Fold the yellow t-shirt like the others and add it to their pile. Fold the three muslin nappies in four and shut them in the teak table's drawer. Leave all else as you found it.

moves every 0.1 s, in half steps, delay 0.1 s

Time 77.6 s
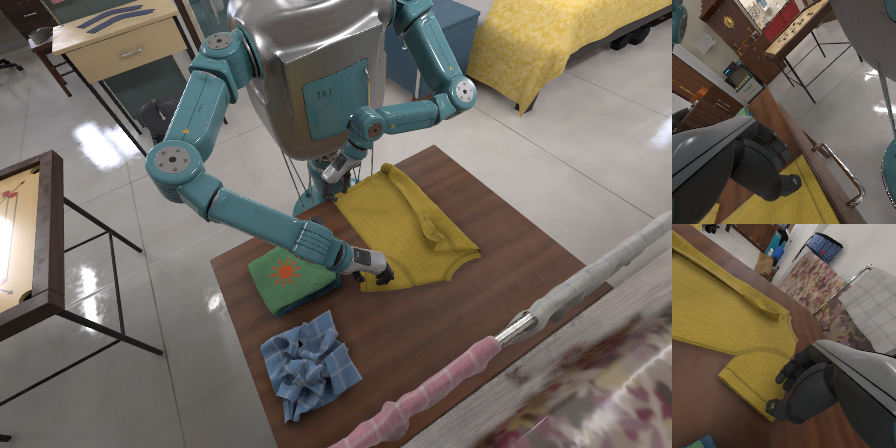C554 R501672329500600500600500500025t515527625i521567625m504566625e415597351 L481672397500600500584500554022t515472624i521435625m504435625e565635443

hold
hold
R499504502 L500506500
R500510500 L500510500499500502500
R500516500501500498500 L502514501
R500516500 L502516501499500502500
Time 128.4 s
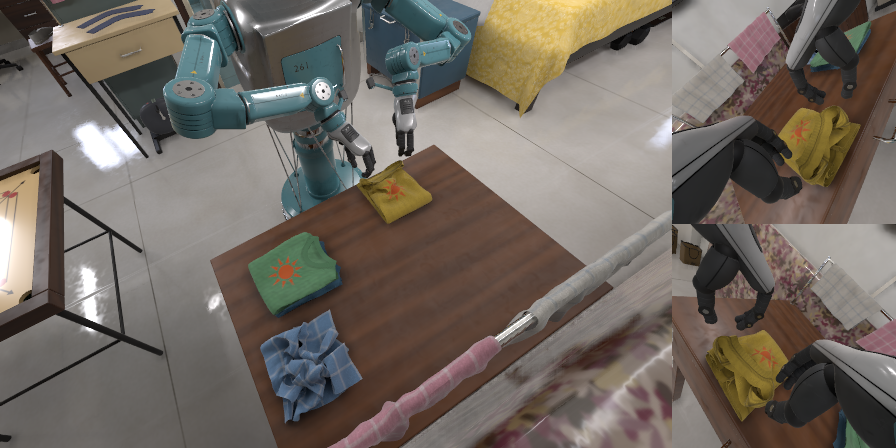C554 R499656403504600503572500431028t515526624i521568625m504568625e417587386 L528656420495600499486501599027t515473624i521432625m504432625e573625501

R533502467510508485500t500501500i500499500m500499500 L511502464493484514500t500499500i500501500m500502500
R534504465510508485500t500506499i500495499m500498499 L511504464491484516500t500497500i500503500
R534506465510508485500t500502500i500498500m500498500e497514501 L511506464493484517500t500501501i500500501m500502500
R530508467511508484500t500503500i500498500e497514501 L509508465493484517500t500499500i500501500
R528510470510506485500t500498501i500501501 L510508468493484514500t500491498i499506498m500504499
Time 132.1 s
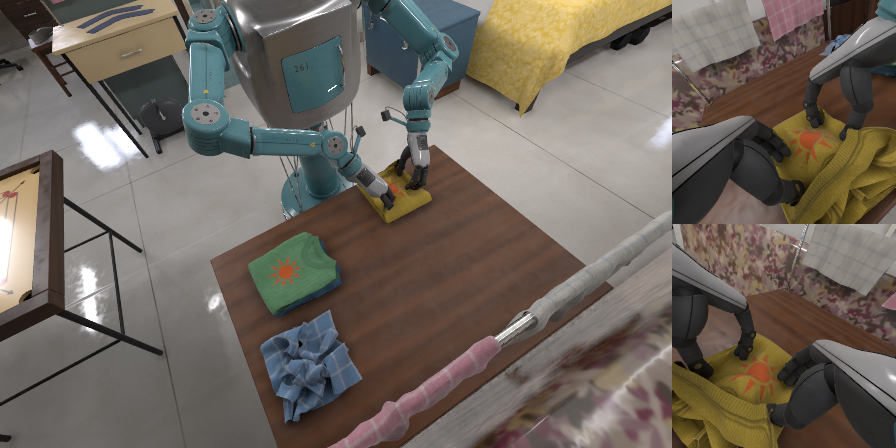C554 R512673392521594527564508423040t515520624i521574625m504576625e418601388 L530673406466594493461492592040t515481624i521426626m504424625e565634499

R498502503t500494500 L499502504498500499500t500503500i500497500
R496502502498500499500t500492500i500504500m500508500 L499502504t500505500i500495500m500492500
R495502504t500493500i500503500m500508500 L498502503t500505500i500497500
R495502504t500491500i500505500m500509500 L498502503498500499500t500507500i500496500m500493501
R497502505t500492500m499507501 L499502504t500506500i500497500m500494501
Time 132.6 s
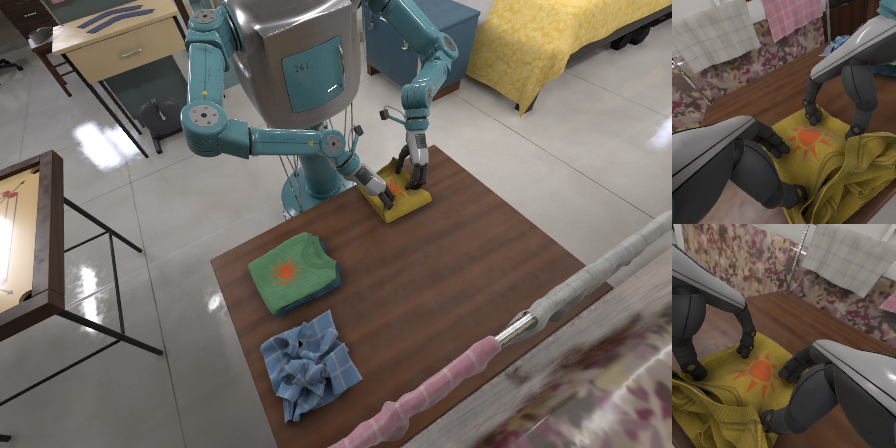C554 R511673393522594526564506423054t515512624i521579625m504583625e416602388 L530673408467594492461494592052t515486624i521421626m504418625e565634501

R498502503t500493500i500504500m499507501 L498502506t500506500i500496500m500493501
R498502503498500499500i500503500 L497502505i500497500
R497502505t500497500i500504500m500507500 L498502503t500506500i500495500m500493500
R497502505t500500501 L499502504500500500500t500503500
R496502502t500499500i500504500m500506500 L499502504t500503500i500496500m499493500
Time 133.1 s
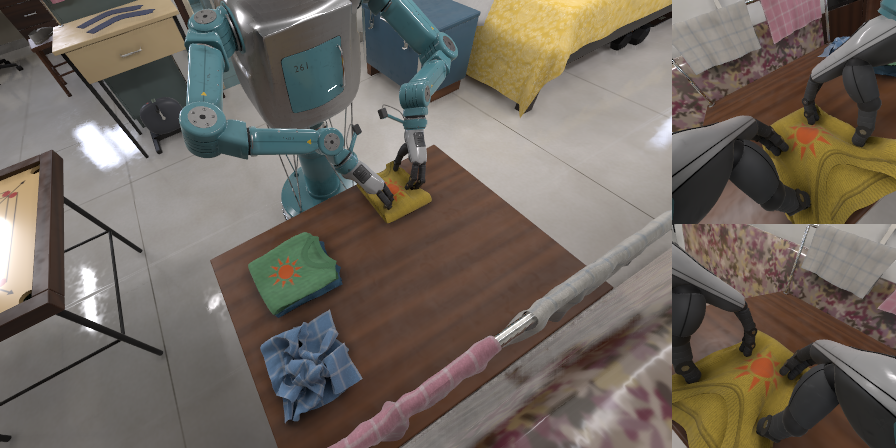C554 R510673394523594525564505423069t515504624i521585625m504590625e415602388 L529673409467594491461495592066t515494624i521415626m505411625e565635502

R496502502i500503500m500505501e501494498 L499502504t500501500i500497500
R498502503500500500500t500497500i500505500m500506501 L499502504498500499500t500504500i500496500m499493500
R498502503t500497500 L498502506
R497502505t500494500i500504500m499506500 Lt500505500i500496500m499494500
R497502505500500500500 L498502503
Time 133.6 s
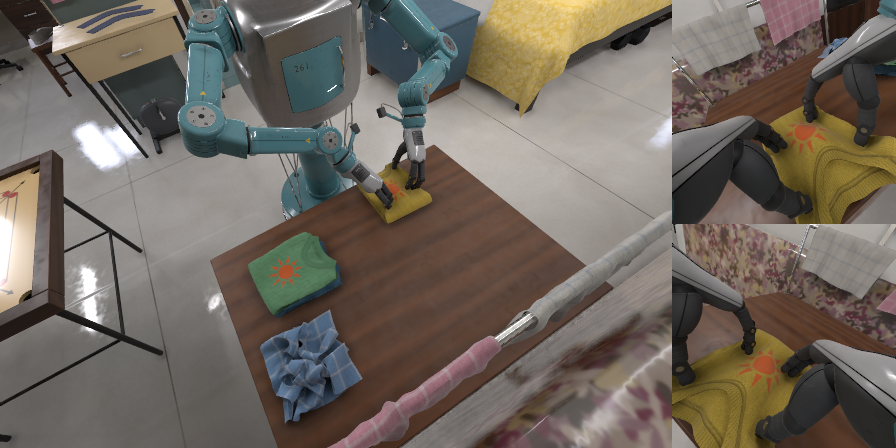C554 R509673395523594525564504423076t515502624i521591625m504595626e415602387 L528673410468594490461496592076t515497624i521409626m504404625e566635504

R497504505t500496500i500504500m499506500 L497502505t500504500i500496500m500495500
L498502506m500496500
R496502502t500496500i500504500m500506500 L499502504t500504500i500496500m500495500
R495502504500500500500t500496500i500503500 L498502503500500500500
R497502505t500494499i500504500m500506499 L497502505t500504500i500496500m499495500
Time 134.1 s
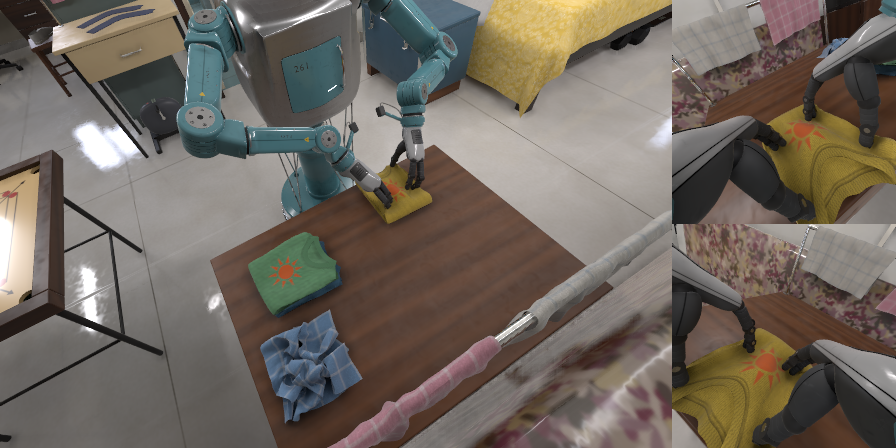C554 R508673396523594524564504423088t515496624i521597625m504601626e414602388 L528673412468594490461496592087t515503624i521403626m504399625e566635505

R497502505t500495499
L501502503m500498500
hold
Rm499500500 L500502500m500501500
Rt500500501m500499500
Rt500501501m500498501 Lm499502501
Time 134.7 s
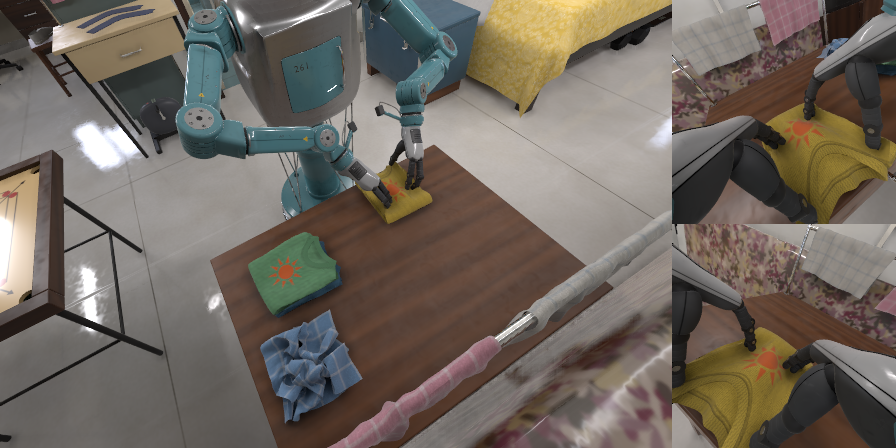C554 R508673397524594524564504423096t515490624i521600625m504604625e413603388 L528673412468594490461496592094t515507624i522400626m504396625e566636506

Rt500502501
Rt500503501i500498501 Lm499503501
Rt500508502i500495501m500496500
Rt500514503i500491502m500494501 Lt500496501i500502500m500501500
Rt500521503i499487502m500492501 Lt500491502i499505501m500503500
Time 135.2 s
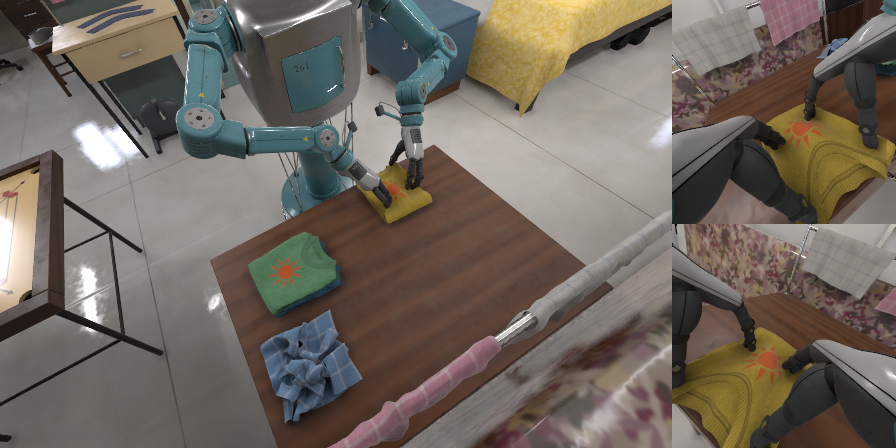C554 R508673397524594524564504423092t515494625i521598626m504603625e413603388 L528673412468594490461497592093t515507624i521400626m504397626e566636506

Rt500515502i499491501 Lt500487502i499507501m500504500
Rt500507500i500496500m500496500
Rt500499499i500502499 Lt500496500
Rt500494499i500504499m499500500 Lt500502500i500499500
Rt500492499i500504499 Lt500504499
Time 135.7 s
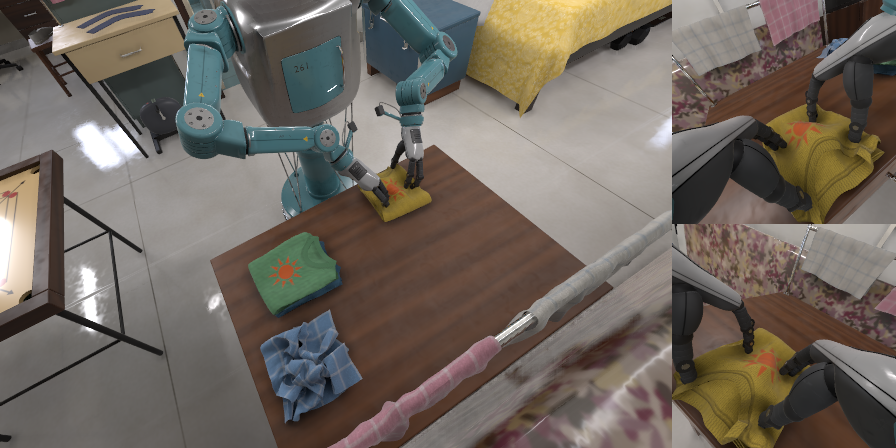C554 R508673397524594524564504423066t516511627i521587627m505597626e413603388 L528673412468594490461497592076t515494626i521407627m504399625e566636506

Rt500492499i500504499 Lt500505499i500497499m500501500
Rt500493499i500504499 Lt500504499
Rt500494499 Lt500504499i500498499
Ri500502500m500501500
Rt500497499
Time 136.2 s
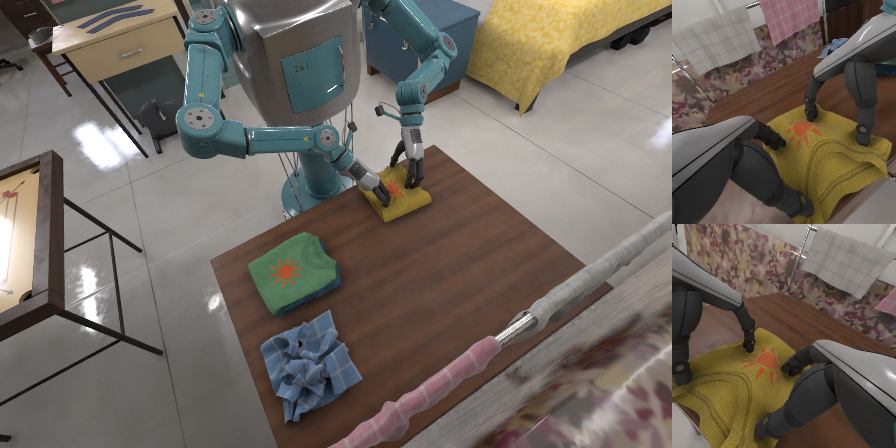C554 R508673397524594524564504423080t515501626i521593626m504597626e413603388 L528673412468594490461497592084t515501625i521404626m504399625e566636506

Ri500501500
hold
Rt500498500i500501500
hold
Lt500501500
hold
R500500500 L500498500
R500494500 L500492500
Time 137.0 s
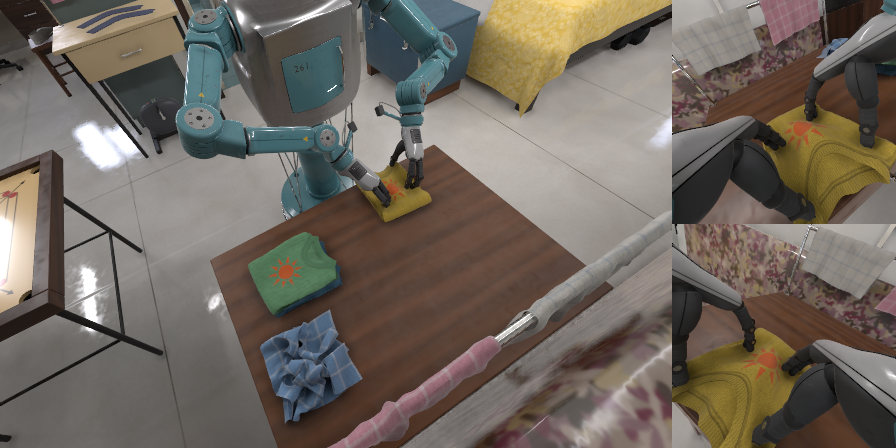C554 R508673397524594524564504423085t515497625i521595626m505598625e413603388 L528673412468594490461496592087t515503625i521404626m504399625e566636506

R500488500 L500486500i500499500
R500484500 L500480500
R500480500 L500478500
R500478500 L500476500t500504500i500497500
R502476501t500497499i500505499m500502499 L500476500
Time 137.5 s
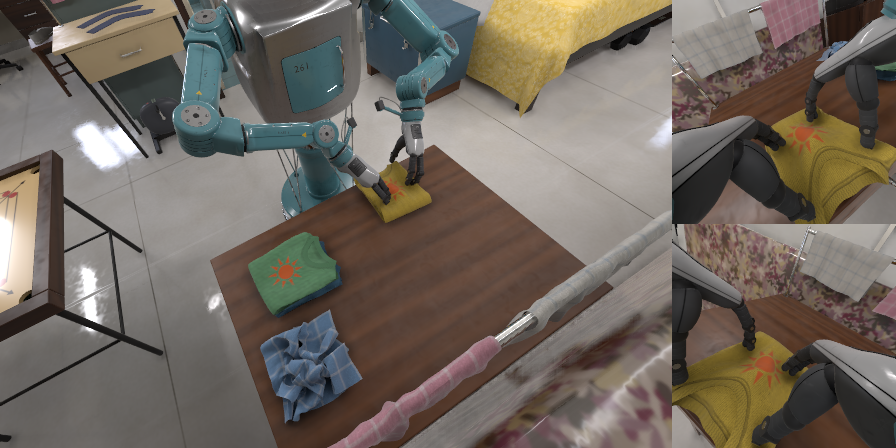C554 R507669397523594524564504423085t515497625i521595626m504598626e413601387 L528669413468594490461496592087t515503625i521403626m504400625e566635505

R503474499m500502499 L500476500
R498474499m500501500 L500478500
R492474494499498502500i500501500 L499478497499500497500
R479472488496496502500t500502500i500499500m500499500e479470495 L497480493501500496500m500501500
R455470477492492504500t500508501i500494501m500496500e457462495 L496478488502500489500t500494501i500504501m500503500
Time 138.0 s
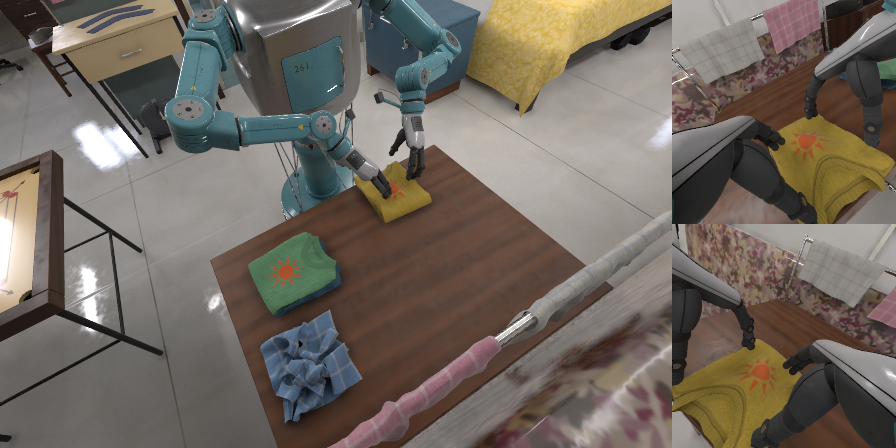C554 R506662396523594524564504424091t515494624i521600625m504600625e411597386 L528663412469595490460497592092t515507625i521400625m504400625e567633503

R432470465489486505500t500504500i500496500e433458498 L494480484504498483500t500498500i500502500m500501500
R416470457488482506500t500505500i500495500m500494500 L490482479504498481500t500496501i500503501m500502501
R411474456487482508500t500503500i500496500m500495501 L490486476504498481500t500503499i500498499m500499500
R418480460489486509500t500504500i500496500m500495500 L490492476505498482500t500498500i500501500m500501500
R426486466491488506500t500504500i500496500m500495500 L489498480507498486500t500490501i500506501m500504500
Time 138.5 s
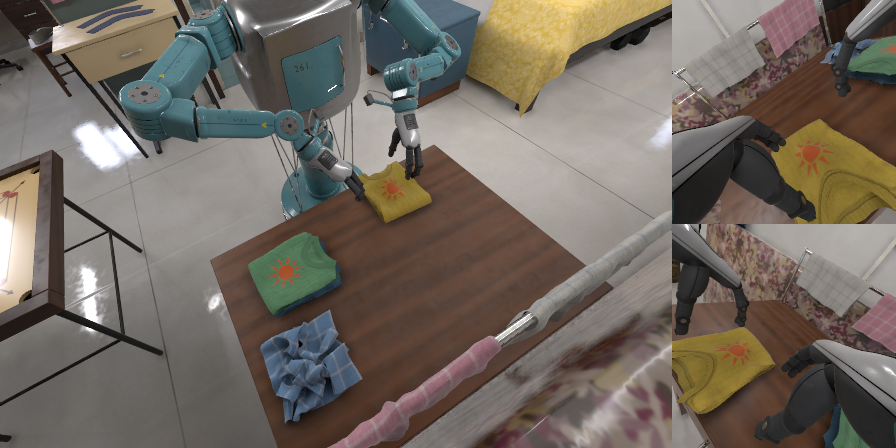C554 R487655386515598516574500432076t515501625i521592626m504593626e394587387 L526658407484598493459500591087t515504625i521402626m504402625e565630493

R436488470494490505500t500504500i500496500m500495500e441478518 L488498482506498487500t500501500i500499500m500499500e486486461
R442490475494492505500t500504500i500496500m500495500 L487498484505498489500t500504499m500498500
R448492481494492505500t500504500i501496500m500495500 L487498484505498489500
R453496484494494505500t500504500i501496500m500495500 L486500485504498491500
R457496485495494504500t500504500i500496500m500495500 L487500486503498492500
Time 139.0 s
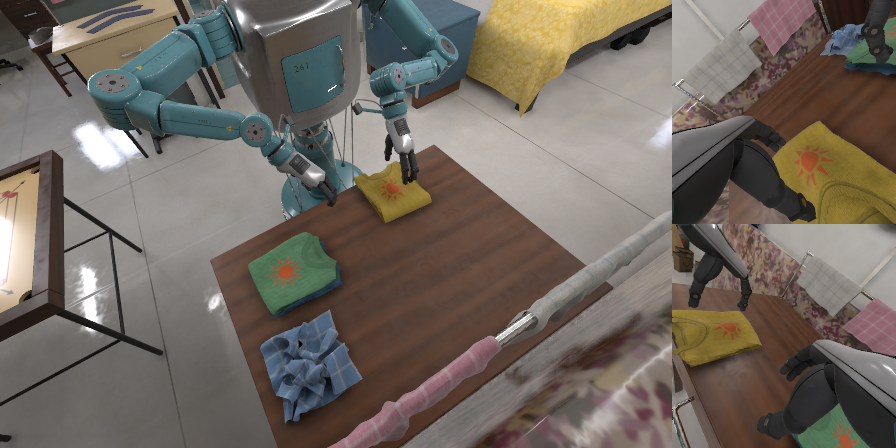C554 R470652380509599511579499439063t515507625i521586626m504585625e378583392 L523658403495600498457500590087t515504625i521402626m504401625e560628483

R460498487498496503500t500504500i500495500m500495500 L489500488503498492500
R465498491498496503500t500504500i500495500 L488500489503498495500
R475498495t500504500 L491500492502500497500
R488500496499498502500t500504500i500497500m500498500
R497500498t500500499i500499500m499500500
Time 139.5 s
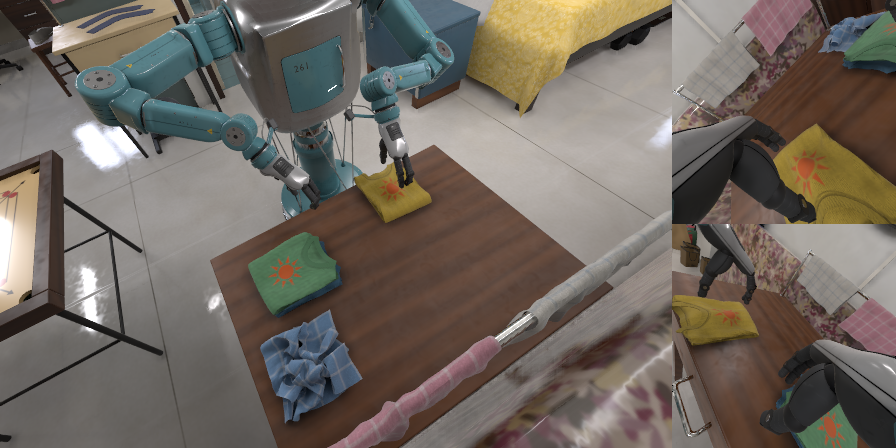C554 R461652378506599509581500441051t515513625i521579626m504579625e370582397 L520658400500600500456500590088t515504624i521401626m504401625e556627478

Rt500501500 L500500500
Ri500501500m500501500
hold
L500508500
L498514499500498500500
L499522497
L499524497
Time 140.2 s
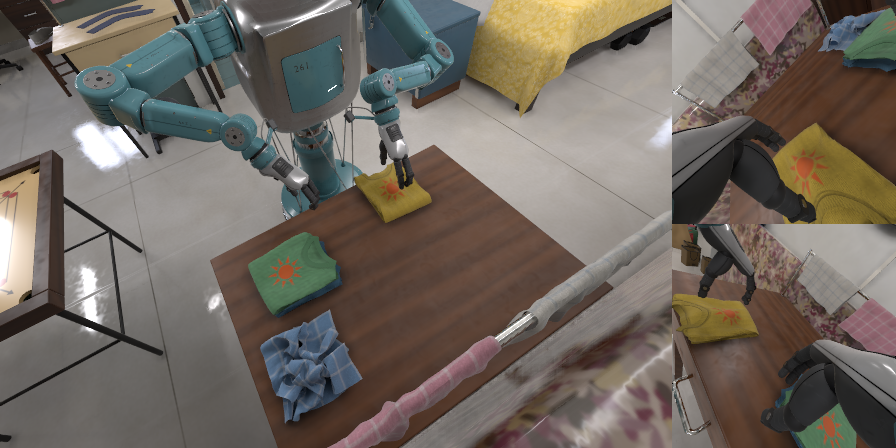C554 R461652377506599508581500442050t515515625i521579626m504579625e369582397 L520660400500600500456500590088t515504624i521401626m504401625e555627478

L499528497
L499532497
L498532496500498500500
L497532498
L498530499
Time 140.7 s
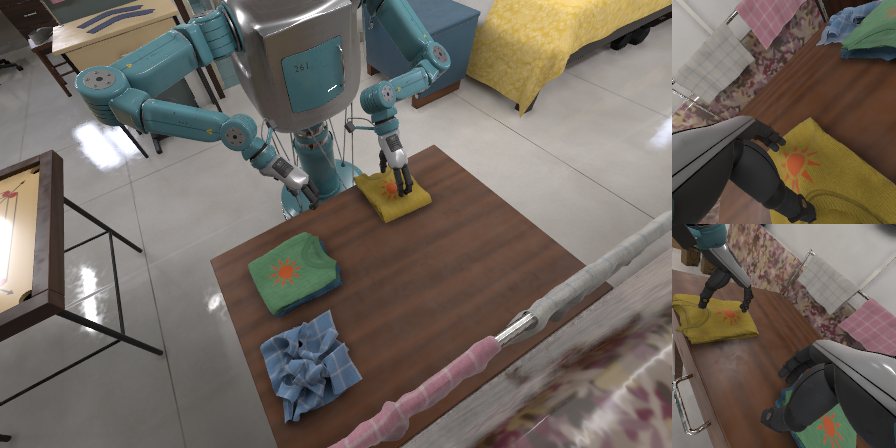C554 R461652377506599508581500442050t515515625i521579626m504579625e369582397 L520667399500600500455500589088t515504624i521401626m504401625e554630479

L499528497
L499524497
L498520499
L500514500
hold
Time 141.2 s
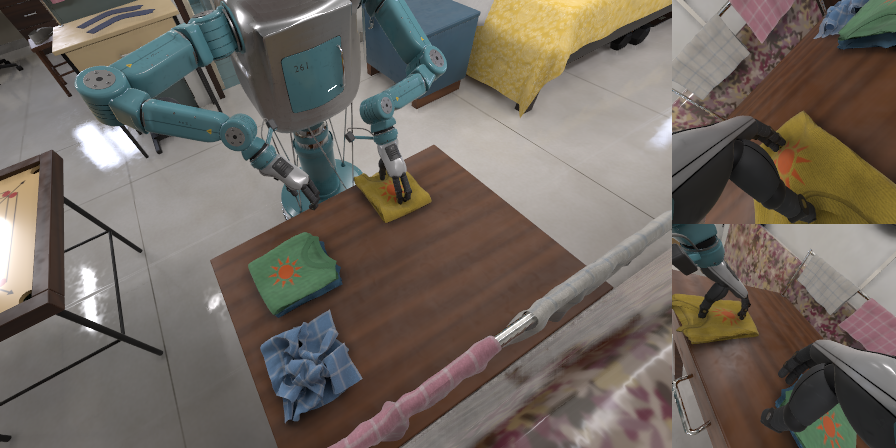C554 R461652377506599508581500442050t515515625i521579626m504579625e369582397 L520674399500600500455500589088t515504624i521401626m504401625e552633480

hold
Lt501501500i501500499
hold
hold
L502504494500504500500
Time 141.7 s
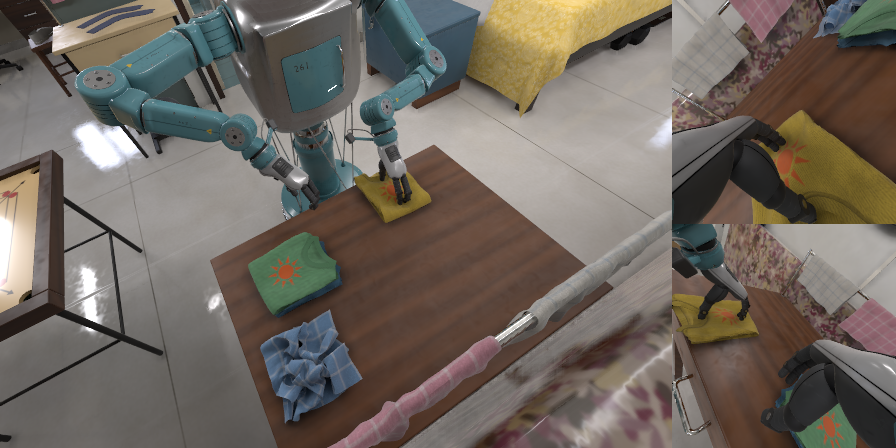C554 R461652377506599508581500442050t515515625i521579626m504579625e369582397 L520674399500600500455500589089t515505624i521402625m504401625e552633480

L502504489500508500500e508490496
L504504488500512500500t500499500
L504504488498514499500
L504502488498514499500i500500501m499500500
L504502488500516500500t500497501
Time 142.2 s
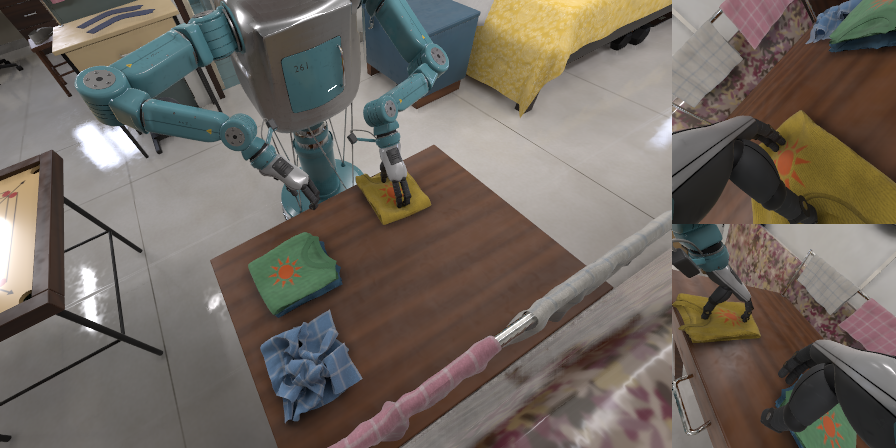C554 R461652377506599508581500442050t515515625i521579626m504579625e369582397 L520675396500600500463500593090t515507624i521402625m504402625e553631480

L502504487500518500500
L502504487500518500500t500497501
L502504487500520500500
L503504485500522500500t500496501
L500504486498522499500t500496500
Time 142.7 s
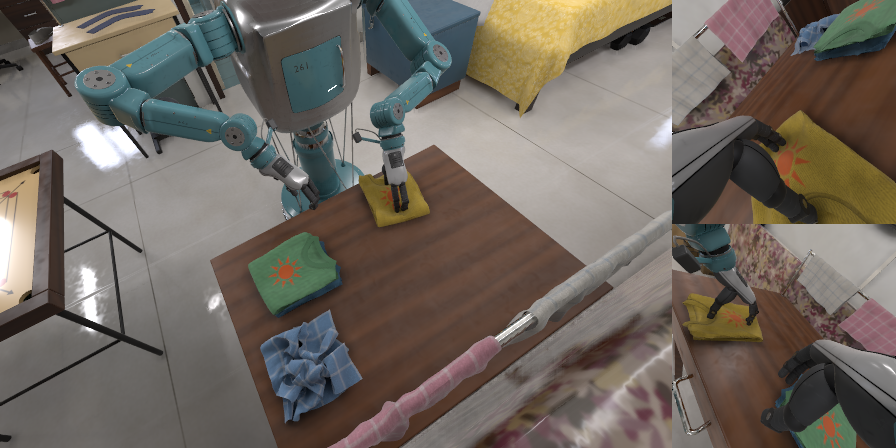C554 R461652377506599508581500442050t515515625i521579626m504579625e369582397 L520675393500600500478500598089t515506624i521402626m503402625e555629479

L499504487498522499500i500499499m501499499
L499504487500524500500m501499500
L499504487500524500500
L496502488500524500500
L494502491500526500500t499498501
